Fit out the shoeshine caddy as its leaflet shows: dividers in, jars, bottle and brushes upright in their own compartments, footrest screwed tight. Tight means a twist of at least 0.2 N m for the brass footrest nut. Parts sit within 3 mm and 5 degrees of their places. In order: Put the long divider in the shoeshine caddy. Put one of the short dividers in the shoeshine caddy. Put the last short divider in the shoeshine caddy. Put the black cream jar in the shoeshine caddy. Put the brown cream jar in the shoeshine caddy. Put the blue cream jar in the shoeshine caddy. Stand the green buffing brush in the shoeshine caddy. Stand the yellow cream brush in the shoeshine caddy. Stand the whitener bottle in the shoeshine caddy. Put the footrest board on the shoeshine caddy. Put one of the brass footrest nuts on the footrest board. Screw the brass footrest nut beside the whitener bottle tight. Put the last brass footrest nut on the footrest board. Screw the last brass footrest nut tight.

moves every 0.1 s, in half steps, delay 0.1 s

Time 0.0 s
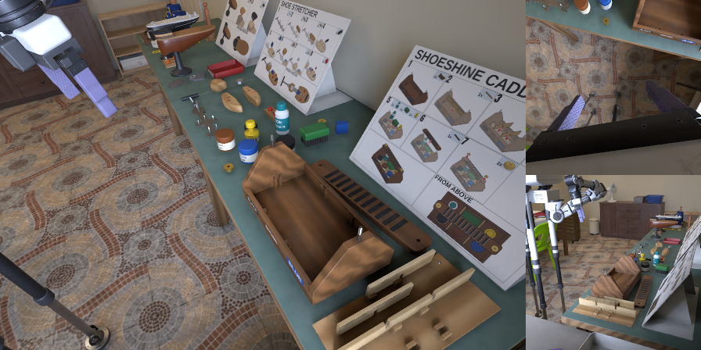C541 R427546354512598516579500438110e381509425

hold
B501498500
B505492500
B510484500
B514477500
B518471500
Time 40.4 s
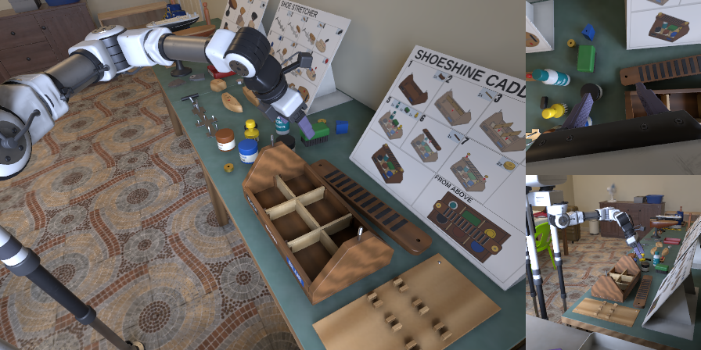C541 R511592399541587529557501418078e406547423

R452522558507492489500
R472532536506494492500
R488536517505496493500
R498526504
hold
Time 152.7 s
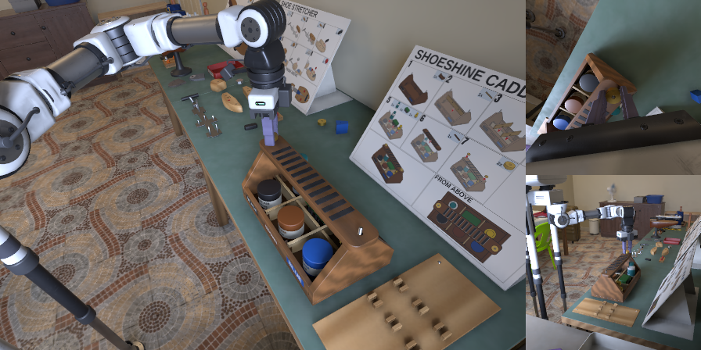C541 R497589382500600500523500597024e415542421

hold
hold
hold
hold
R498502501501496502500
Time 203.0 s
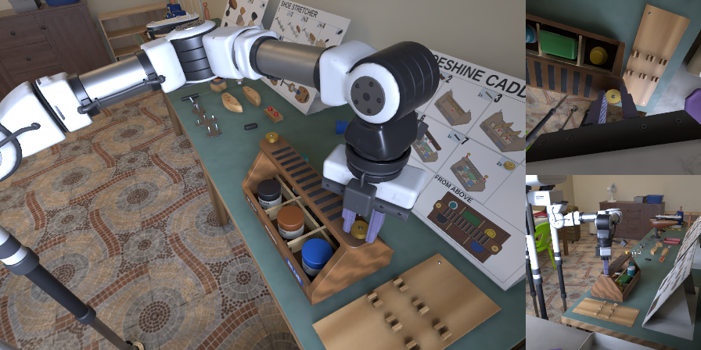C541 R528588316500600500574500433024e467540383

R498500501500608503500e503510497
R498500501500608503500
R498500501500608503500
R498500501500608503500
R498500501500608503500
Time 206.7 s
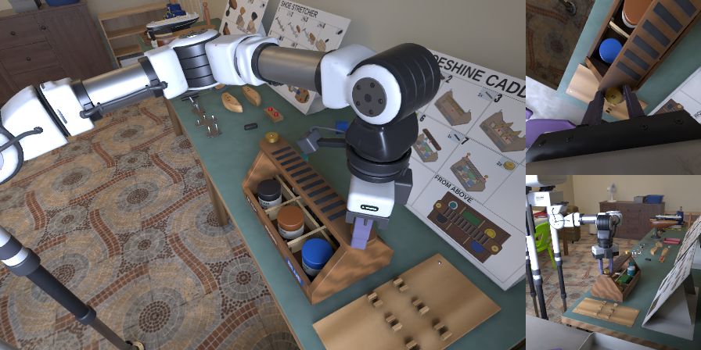C541 R528589316499600500521500598035e468543383

R500500500500392500500
R500500500499392498500
R500500500502392499500e500500500
R498500501502392499500
R500500500502394499500
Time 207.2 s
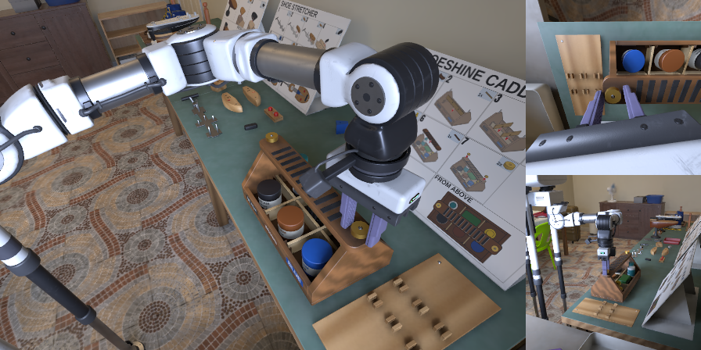C541 R528588316499600500430499572035e468541383

R500500500500394500500
R500500500500392500500
R500500500502392499500
R500500500502392499500
R500500500502392499500
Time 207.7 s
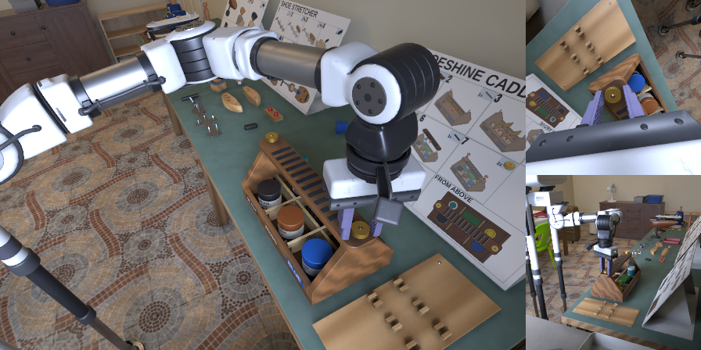C541 R528588316499600500402499482035e467540383

R500500500502392499500e498498501
R500500500502394499500
R500500500500394497500
R500500500500392497500
R500500500500392500500
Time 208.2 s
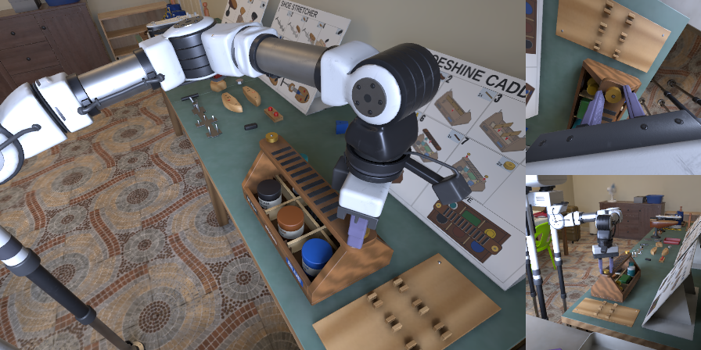C541 R528589316500600500460500408035e467538383

R500500500500392500500
R500500500502392499500
R500500500502394499500
R500498500500394500500e498496501
R500498500500392500500
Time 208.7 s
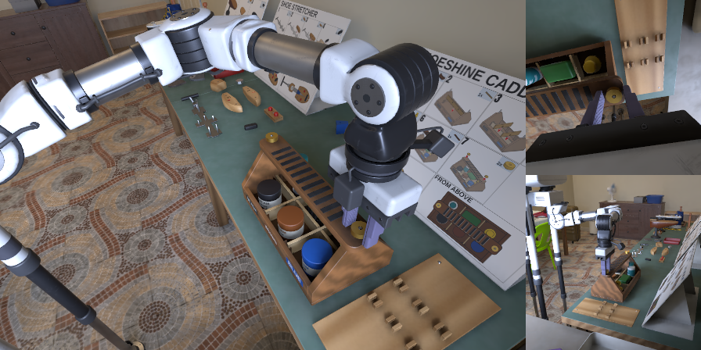C541 R527589316499600500554501416035e467535383

R500500500502392499500
R500500500502392499500
R500500500502396499500
R500500500500428500500
R500500500500470500500
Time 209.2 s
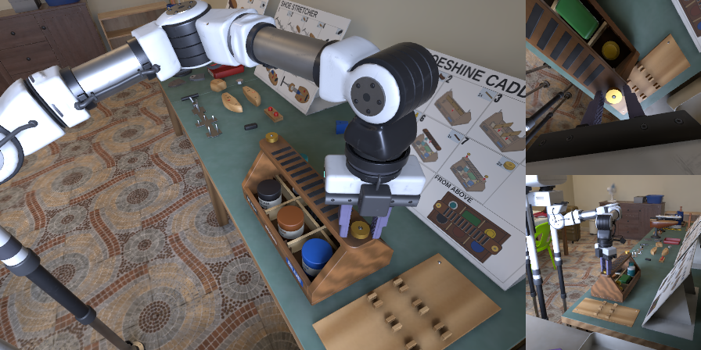C541 R527588316499600500600501498035e466532383

hold
R500500500500500500500
hold
R500500500500500500465
hold
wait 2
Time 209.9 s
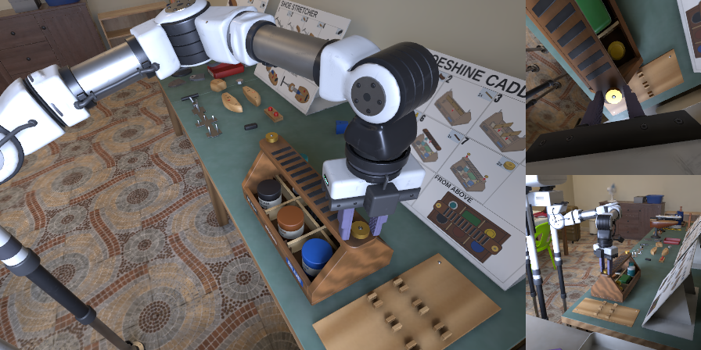C541 R527588316499600500599501511031e466531383

hold
hold
R499500498500504500500
R499500498500536500500
R499500498498576501500
R499500498498600501500
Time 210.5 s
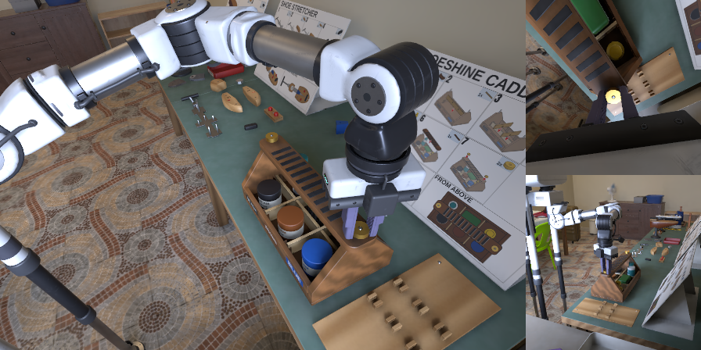C541 R528588316500600500600500501024e466532383

R499500498498608501500
R499500498498608501500e504518499
R497500500500608503500
R497500500500608503500
R497500500500608503500
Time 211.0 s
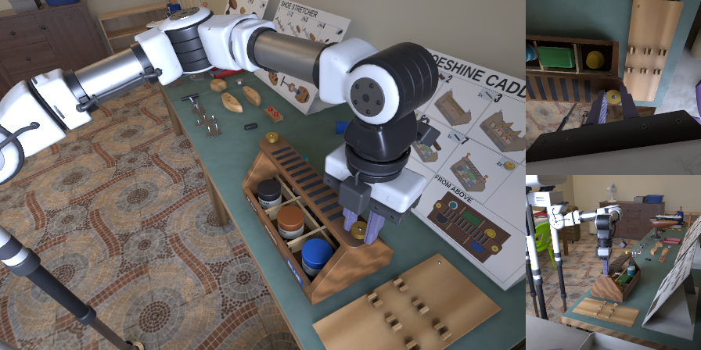C541 R528588316500600500560500420024e467535383

R497500500500608503500
R497500500500610503500
R496500501501610504500
R496500501501608504500e505514496
R497502503501608504500
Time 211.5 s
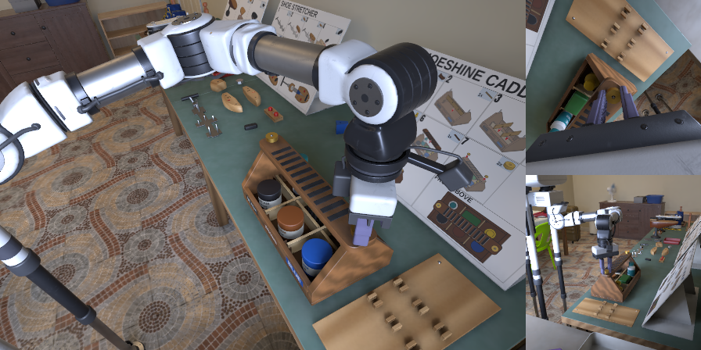C541 R528588316501600500467500406024e467537383

R497502503500608503500
R497502503500608503500
R497502503500608503500
R497502503500608503500
R498502504500608503500
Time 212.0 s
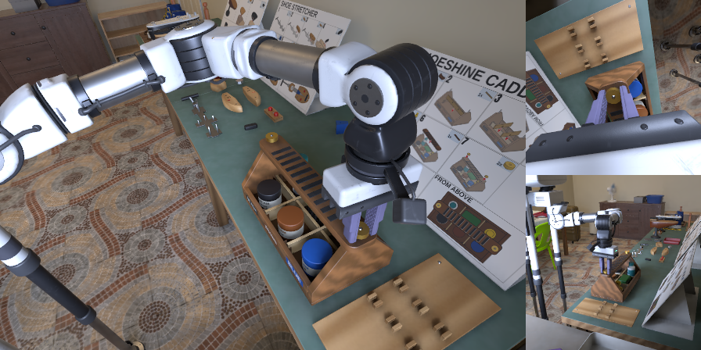C541 R528588316501600500403501475024e467540383

R500502503501608504500
R500502503501608504500e502514499
R500502503500608503500
R500502503500608503500
R500502503500606503500
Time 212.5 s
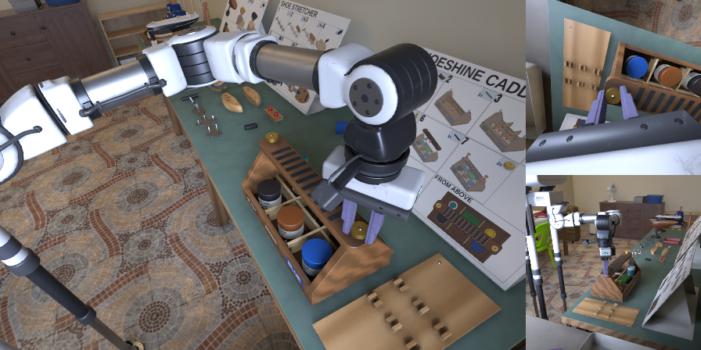C541 R527589316500600500425500567024e467542383

R500502503501606502500
R501502502501608502500
R501502502501608502500
R501502502500608503500
R501502502500604503500e500512500
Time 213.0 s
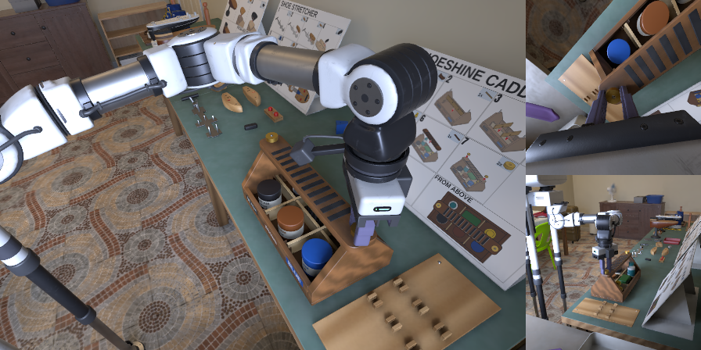C541 R527589316500600500514500599024e467542383

R500502500500572500500
R500502500500530500500
hold
hold
R500502500500500500511
hold
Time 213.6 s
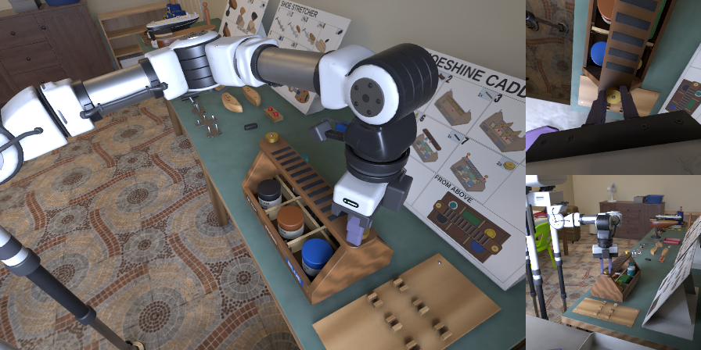C541 R527589316499600500561500579024e468544383

hold
hold
hold
hold
R502500499500484500500
R502500499500444500500
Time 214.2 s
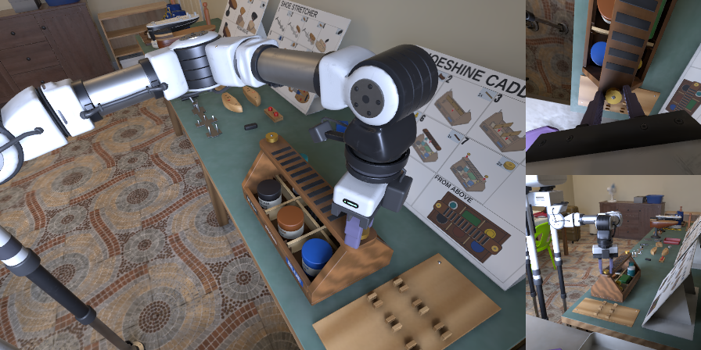C541 R527589316499600500561500579035e468544383

R500500500500408500500
R500500500502394499500
R500500500502392499500
R500500500502392499500
R501500502502392499500
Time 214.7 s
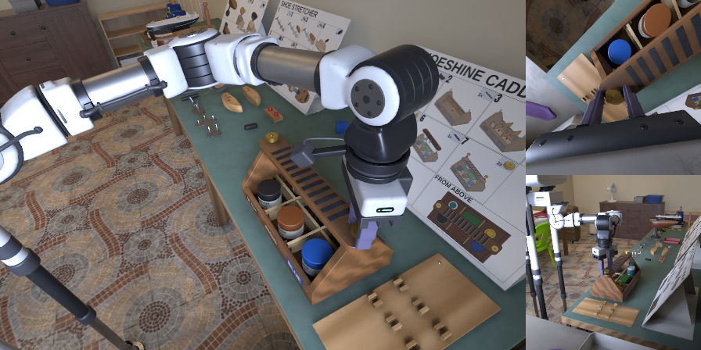C541 R527589316499600500490500599035e468542383

R501500502502394499500
R500500500500394500500e500500500
R500500500499392498500
R500500500502392499500
R500500500502392499500
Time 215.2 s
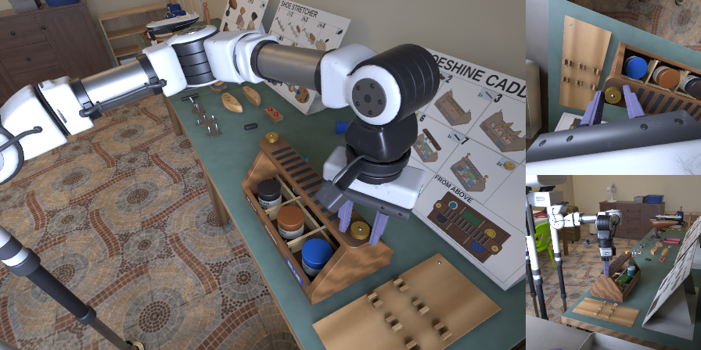C541 R528589316499600500412499547035e467541383

R500500497502392499500
R500500500500392500500
R500500500500394500500e500498500
R501500502502394499500
R500500500502392499500
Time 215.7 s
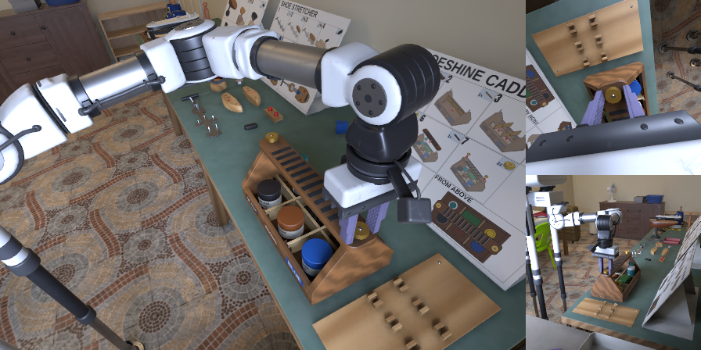C541 R528589316499600500412499453035e467539383

R500500500502392499500
R500500500502392499500
R500500500502392499500
R500500500500392497500e500496500
R500500500500394497500
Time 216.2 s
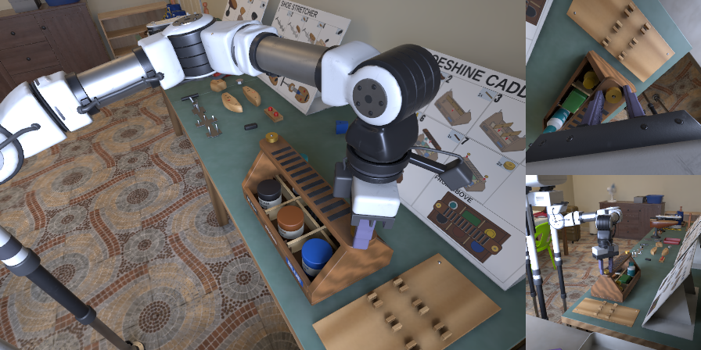C541 R528589316499600500491500400035e467537383

R500500500500394500500
R500500500500392500500
R500500500502392499500
R500500500502392499500
R500500500502392499500
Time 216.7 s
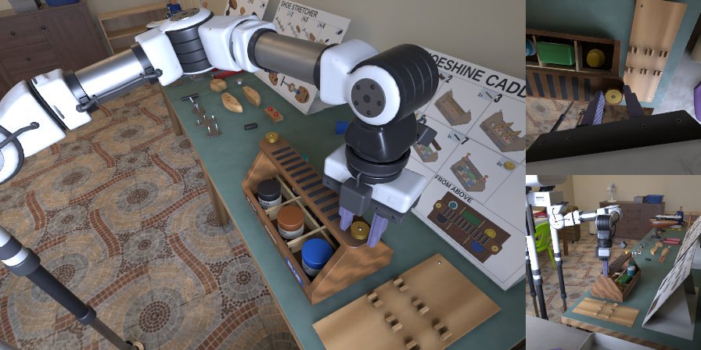C541 R528589316500600500577500437035e467535383

R500500500500392500500e502492496
R500500500500410500500
R500500500500450500500
hold
R500500500500498500500
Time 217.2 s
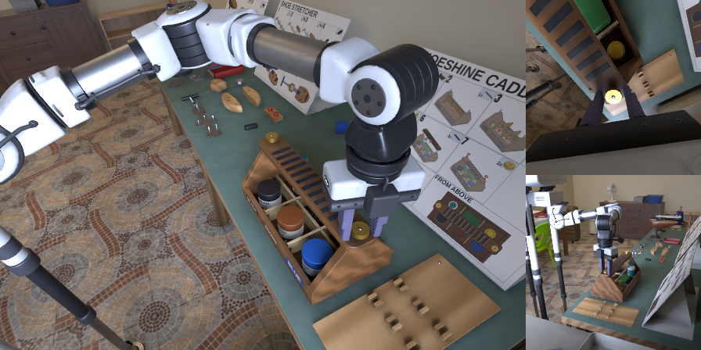C541 R528589316499600500599501512035e466532383

hold
hold
R500500500500500500465
hold
hold
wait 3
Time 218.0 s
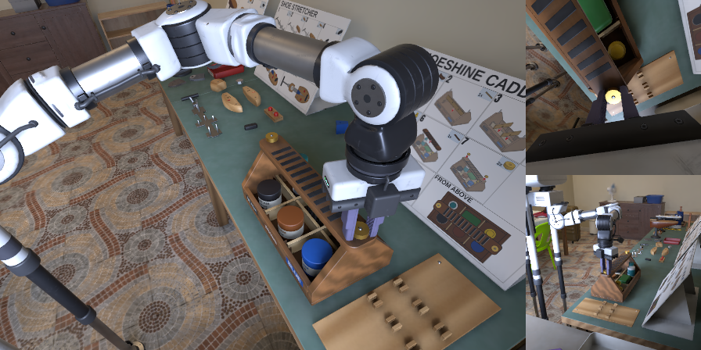C541 R528589316499600500599501513024e466532383

R500500500500518500500
R500500500500558500500
R500500500500590500500
R499500498498604501500
R499500498498608501500
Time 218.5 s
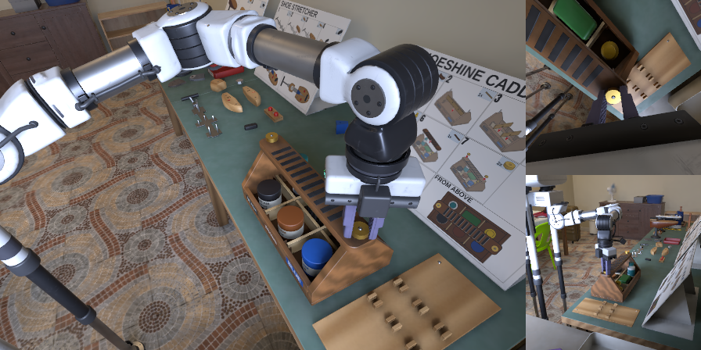C541 R528589316500600500597500477024e466533383

R499500498498608501500e504518499
R499500498500608503500
R499500498500608503500
R499500498500608503500
R497500500500608503500
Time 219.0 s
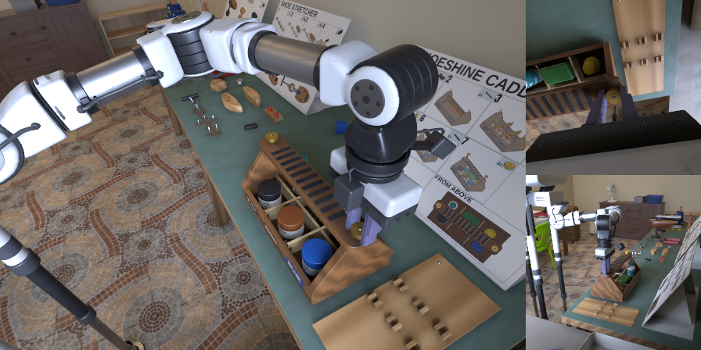C541 R528589316500600500535500406024e467536383

R497500500500608503500
R497500500500608503500
R498500501500608503500
R498500501500608503500e505512496
R498500501500606503500
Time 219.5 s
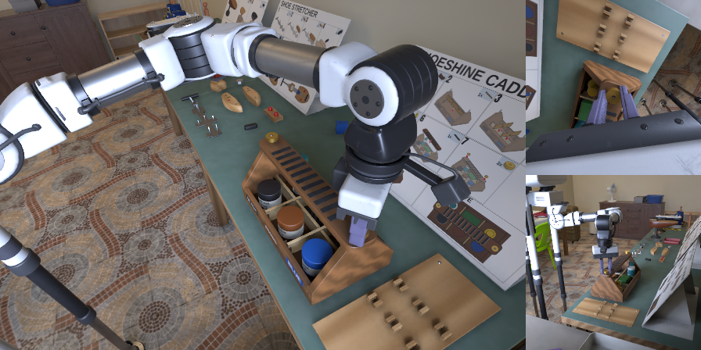C541 R528589316500600500441500419024e467538383

R498502501500606503500
R498502501500608503500
R498502501500608503500
R498502501500608503500
R500502503500608503500e503512497
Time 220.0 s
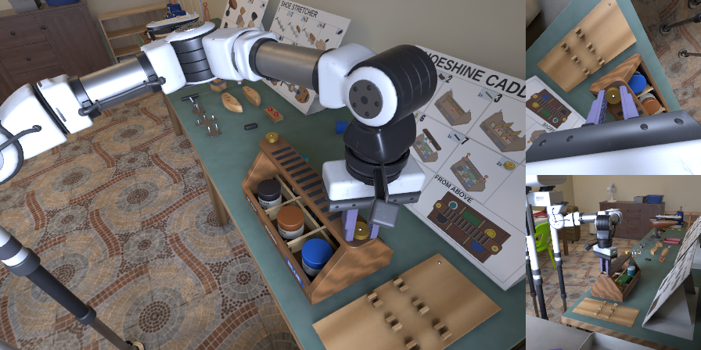C541 R528589316501600500400501504024e467540383

R501502502500598503500
R501502502500570503500
R501502502501548502500
R500500500500488500500
hold
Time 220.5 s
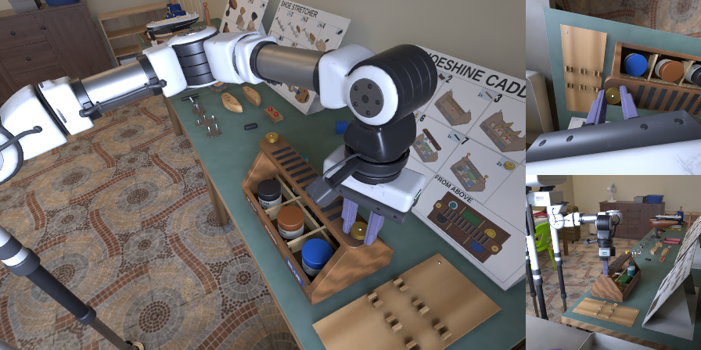C541 R527589316500600500428500569024e467542383

hold
hold
hold
R500500500500508500500
R500500500500518500500
R500500500500524500500
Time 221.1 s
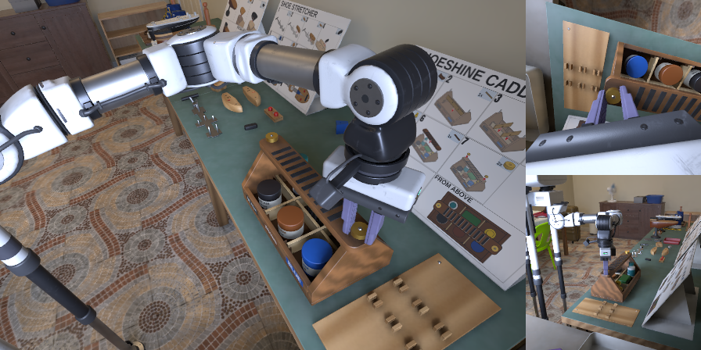C541 R528589316500600499423500563024e467542383

R500500500500524500500
R500500500500518500500
hold
hold
R500500500500502500540
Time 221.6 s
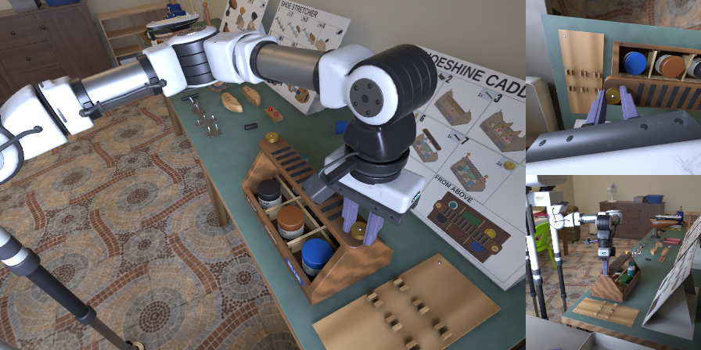C541 R528589316500600499431500572024e467542383

R500500500500502500540
R500500500500502500540
R500500500500502500540
hold
hold
hold
